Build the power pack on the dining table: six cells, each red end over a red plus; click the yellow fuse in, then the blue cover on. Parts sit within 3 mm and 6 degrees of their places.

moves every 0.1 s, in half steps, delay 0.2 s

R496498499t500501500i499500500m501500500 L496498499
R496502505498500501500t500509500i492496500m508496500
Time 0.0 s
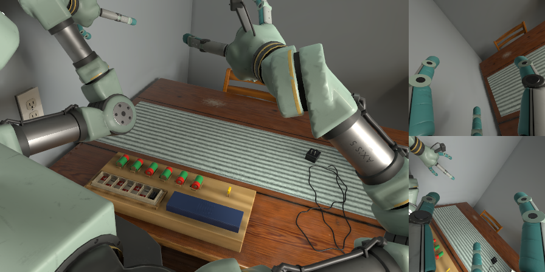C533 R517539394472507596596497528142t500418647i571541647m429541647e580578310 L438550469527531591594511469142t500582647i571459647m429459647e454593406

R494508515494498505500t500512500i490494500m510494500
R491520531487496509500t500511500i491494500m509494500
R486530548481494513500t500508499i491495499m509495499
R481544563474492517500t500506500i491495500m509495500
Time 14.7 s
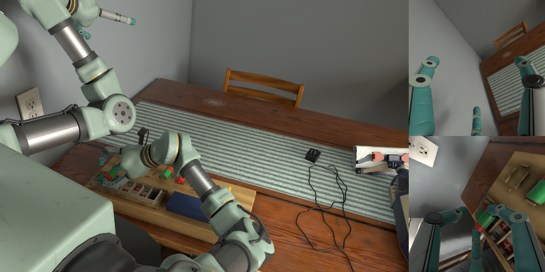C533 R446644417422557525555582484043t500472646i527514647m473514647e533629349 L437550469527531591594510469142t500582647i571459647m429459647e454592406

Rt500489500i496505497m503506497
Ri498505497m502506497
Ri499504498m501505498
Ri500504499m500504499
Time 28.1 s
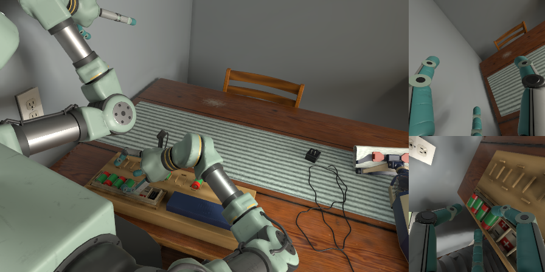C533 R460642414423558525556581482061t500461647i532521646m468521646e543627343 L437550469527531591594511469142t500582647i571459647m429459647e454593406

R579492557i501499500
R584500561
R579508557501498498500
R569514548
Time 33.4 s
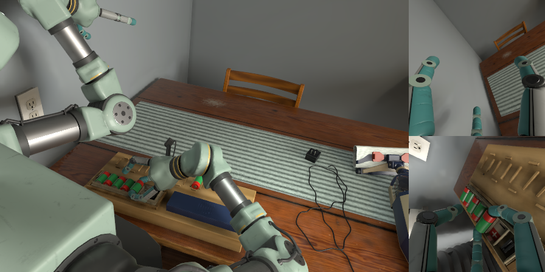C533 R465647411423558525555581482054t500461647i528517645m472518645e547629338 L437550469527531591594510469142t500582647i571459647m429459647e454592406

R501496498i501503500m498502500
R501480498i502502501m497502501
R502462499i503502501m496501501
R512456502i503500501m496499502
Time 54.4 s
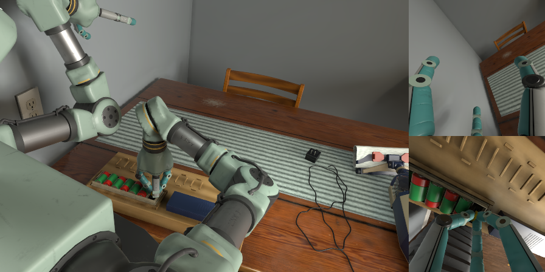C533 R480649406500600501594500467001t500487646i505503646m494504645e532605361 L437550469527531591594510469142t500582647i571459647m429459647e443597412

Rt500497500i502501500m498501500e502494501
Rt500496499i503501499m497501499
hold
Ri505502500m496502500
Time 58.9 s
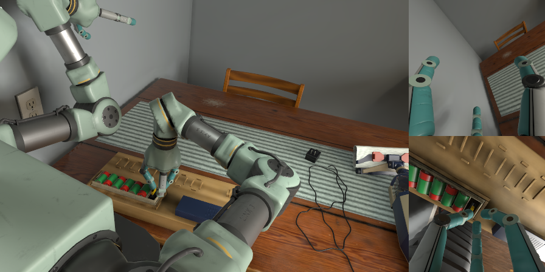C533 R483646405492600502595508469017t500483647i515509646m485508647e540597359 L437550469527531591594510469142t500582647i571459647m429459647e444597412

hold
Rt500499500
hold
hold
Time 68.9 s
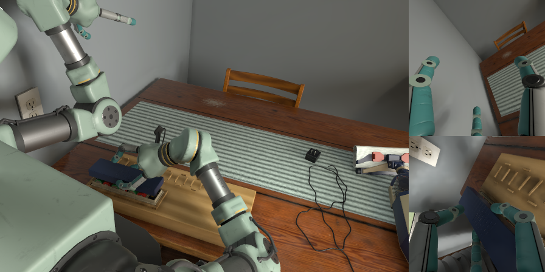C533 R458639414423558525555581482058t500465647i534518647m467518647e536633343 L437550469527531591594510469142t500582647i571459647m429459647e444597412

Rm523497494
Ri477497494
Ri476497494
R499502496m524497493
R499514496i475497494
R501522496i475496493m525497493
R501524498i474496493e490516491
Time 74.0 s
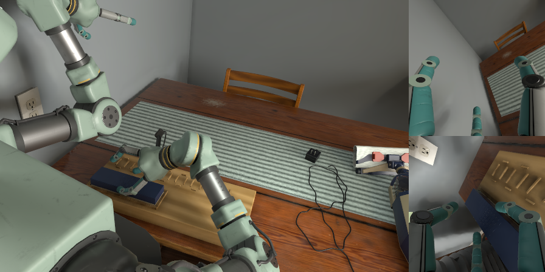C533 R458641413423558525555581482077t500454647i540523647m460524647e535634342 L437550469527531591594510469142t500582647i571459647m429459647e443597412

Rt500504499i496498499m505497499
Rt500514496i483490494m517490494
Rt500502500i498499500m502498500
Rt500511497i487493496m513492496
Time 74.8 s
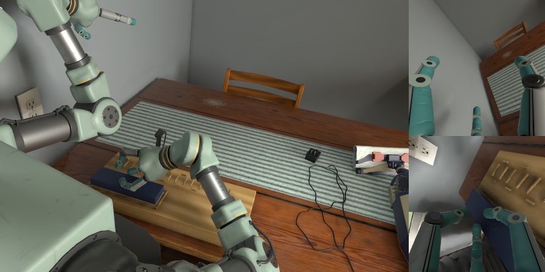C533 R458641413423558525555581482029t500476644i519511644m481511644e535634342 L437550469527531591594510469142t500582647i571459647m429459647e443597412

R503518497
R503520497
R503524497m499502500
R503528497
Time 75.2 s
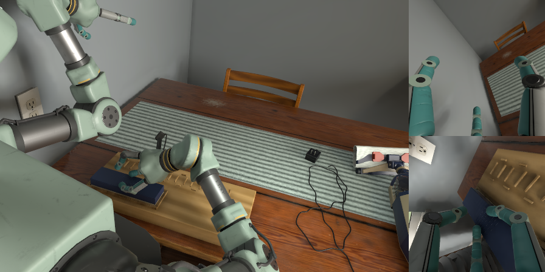C533 R459644413422558525555582482040t500471646i525513646m476513646e535635341 L437550469527531591594510469142t500582647i571459647m429459647e443597412

R503530497i501505502m498506501
R501528498i502507503m498510502
R499522498i502510503m498513503
R494506498i503513504m498517504
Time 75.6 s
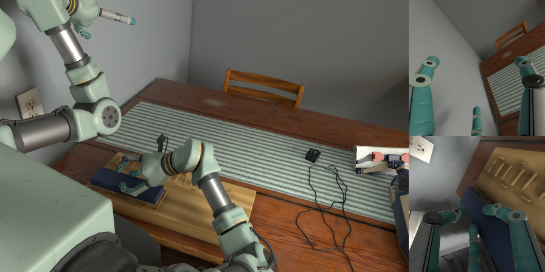C533 R460646413422557526555582483037t500471646i525505644m475505644e536636339 L437550468527531591594511469142t500582647i571459647m429459647e443597412

R492490500i504515504m498519504
R492474500i504517504m498520504
R494466498i504515503m497518503e495488515
R499472498i503513502m497514502e497490512
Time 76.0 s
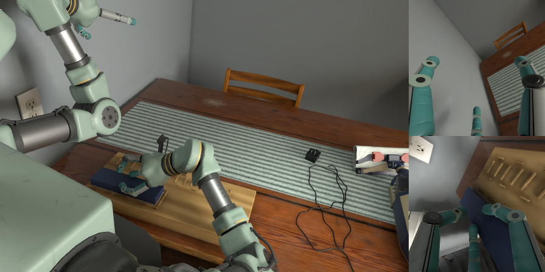C533 R460645413422557526555582483038t500471646i525508645m475507645e536636340 L437550469527531591594511469142t500582647i571459647m429459647e443598412

R499482496i500504500
Ri498495499m500497500
Ri498492498m501491498
Ri498493499m502490499
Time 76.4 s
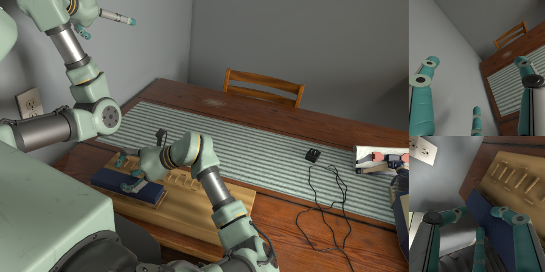C533 R459641413423558525555581482052t500471646i527523648m473525648e535634342 L437550469527531591594510469142t500582647i571459647m429459647e443597412

R501494498t500495500i503499499m497496499
R501480496t500487500i511505500m490504500
R504462493t500479500i518510500m483510500
R512442481t500475500i522513500m478513500
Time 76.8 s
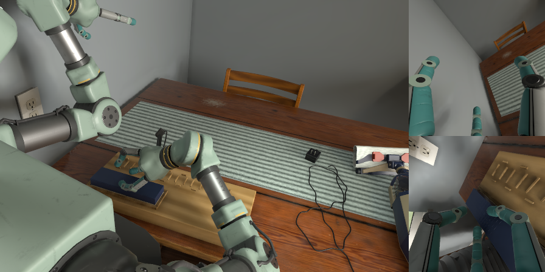C533 R459641413423558525555581482045t500470646i526515647m473516647e535634342 L437550469527531591594510469142t500582647i571459647m429459647e443597412

R524426468t500474500i524514500m476514500
R536420450t500475500i524514499m476514499
R542418442t500478500i522512499m478512499
R501498498500500500500t500487500
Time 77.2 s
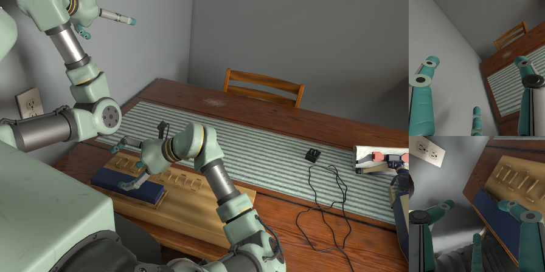C533 R461632411423558525555581482099t500442647i549529647m451529648e539630342 L437550469527531591594510469142t500582647i571459647m429459647e443597412

R484524520t500493500
Rt500491498
Rt500497499
hold
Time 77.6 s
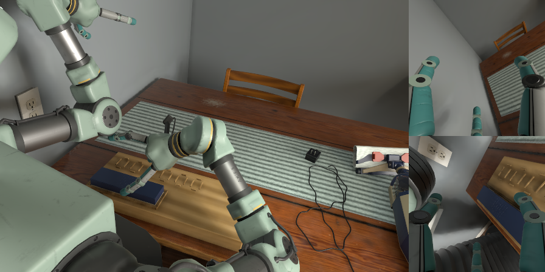C533 R463628408423558525555581482142t500421647i571541646m429541647e542628342 L438550468527531591594511469142t500582647i571459647m429459647e443597412

hold
R511498493
R529498488
R557494477
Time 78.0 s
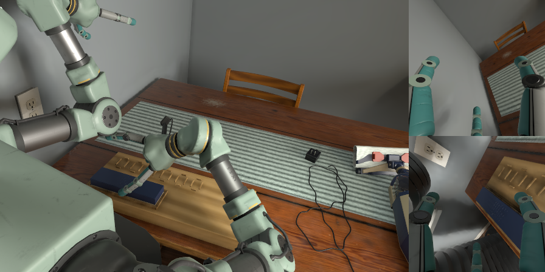C533 R463628408423558525555581482142t500418646i571541646m429541647e542628342 L437550469527531591594510469142t500582647i571459647m429459647e443597412

R579486465e551496455
R595476455
R600466451
R590466456
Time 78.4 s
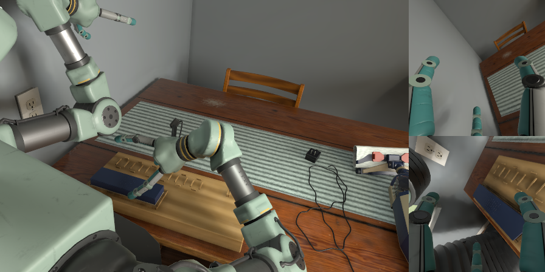C533 R471628405423558526555581482142t500418646i571541646m429541647e547627337 L437550469527531591594510469142t500582647i571459647m429459647e443597412

R571468465
R545478476
hold
R506494495
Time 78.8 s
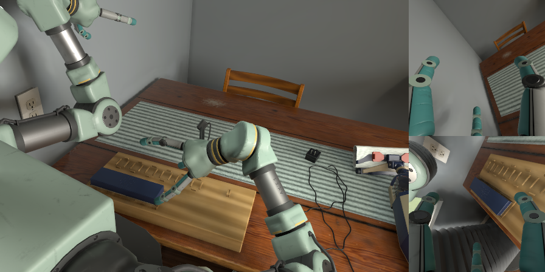C533 R487622397423558526555581482142t500418646i571541646m429541647e558624328 L438550469527531591594511469142t500582647i571459647m429459647e443597412

hold
hold
hold
hold
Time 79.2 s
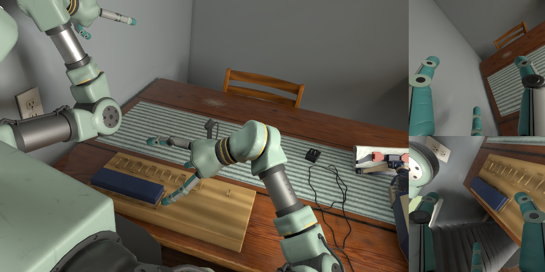C533 R490621396423558526555581482142t500418646i571541646m429541647e560623326 L437550469527531591594511469142t500582647i571459647m429459647e443597412

hold
R496498499
hold
hold
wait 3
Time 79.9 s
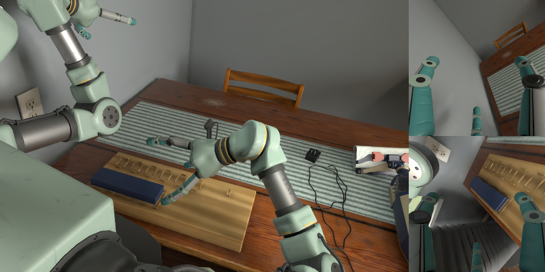C533 R490621396423558526555581482142t500418646i571541646m429541647e560623326 L437550469527531591594511469142t500582647i571459647m429459647e443597412

hold
hold
hold
hold
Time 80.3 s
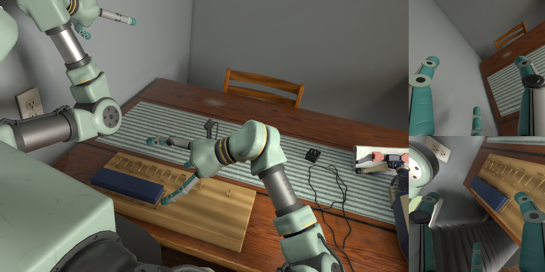C533 R490621396423558526555581482142t500418646i571541646m429541647e560623326 L437550469527531591594511469142t500582647i571459647m429459647e443597412

hold
hold
hold
hold
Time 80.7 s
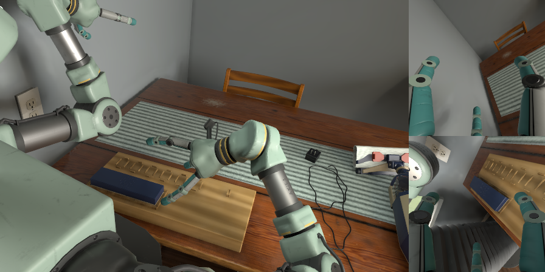C533 R490621396423558526555581482142t500418646i571541646m429541647e560623326 L437550469527531591594511469142t500582647i571459647m429459647e443597412

done
